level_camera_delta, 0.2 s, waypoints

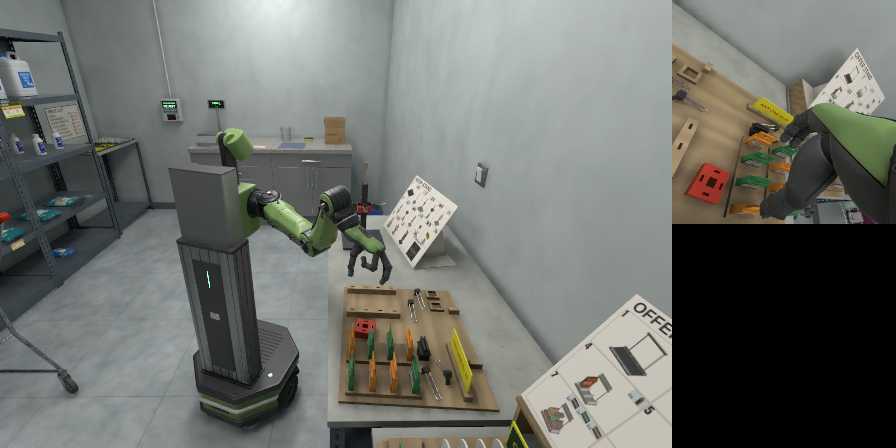R 90 509 778, -8 97 -25, 92 -3 -40, 76, tips 15 1 125, 24 92 125, 6 93 125, -10 40 66. Base. Camera 1579, 0 42 91, 100 -1 0

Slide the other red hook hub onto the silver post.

R500542497508495499499t500500500i500500501m500500500r500500500 B500500500
